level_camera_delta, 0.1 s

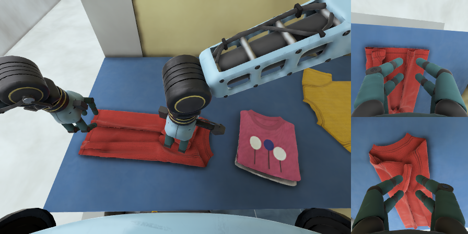R 15 383 194, 0 99 12, -34 12 -93, 24, tips 18 -20 131, 19 20 131, -19 20 131, -19 -20 131. L -277 402 263, 0 96 28, -4 -28 96, 25, tips 19 20 131, 19 -21 131, -19 -20 131, -19 20 131. Base. Head 0 56. Camera 477, 0 83 56, 100 0 0

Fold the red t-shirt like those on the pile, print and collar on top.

R496479509492484499501t500499500i500500500m500500500r500500500 L500486489488492498499t500501500i500500500m500500500r500501500 B500500500
